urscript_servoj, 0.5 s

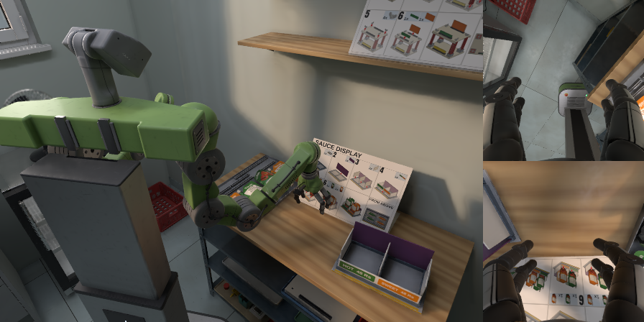R joints 46 -3 45 84 111 156 7, 381 -522 130, 9 -15 -99, 52 85 -8, 93, tips 18 -54 147, 18 55 146, -18 55 146, -18 -54 147. L joints -3 21 66 22 125 141 -142, 612 172 186, 0 0 -100, 0 -100 0, 126, tips 18 74 147, 18 -74 147, -18 -74 147, -18 74 147. Torso joints 734. Base. Camera -556 -487 931, 81 21 -54, 22 -97 -5
servoj([0.8058, -0.0575, 0.7851, 1.4605, 1.9398, 2.7160, 0.1292]) # right
rq_move(67) # right
set_thumb([0.018, -0.054, 0.147]) # right
set_index([0.018, 0.055, 0.146]) # right
set_middle([-0.018, 0.055, 0.146]) # right
set_ring([-0.018, -0.054, 0.147]) # right
servoj([-0.0467, 0.3680, 1.1531, 0.3880, 2.1888, 2.4577, -2.4764]) # left
rq_move(0) # left
set_thumb([0.018, 0.074, 0.147]) # left
set_index([0.018, -0.074, 0.147]) # left
set_middle([-0.018, -0.074, 0.147]) # left
set_ring([-0.018, 0.074, 0.147]) # left
set_torso([0.734])
set_base([0.000, 0.000, 0.0000])

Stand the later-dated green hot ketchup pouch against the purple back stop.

servoj([0.6176, 0.0194, 0.8295, 1.2904, 2.0193, 2.6862, -0.1900]) # right
rq_move(65) # right
set_thumb([0.018, -0.055, 0.147]) # right
set_ring([-0.018, -0.055, 0.147]) # right
set_base([0.000, 0.000, 0.0003])
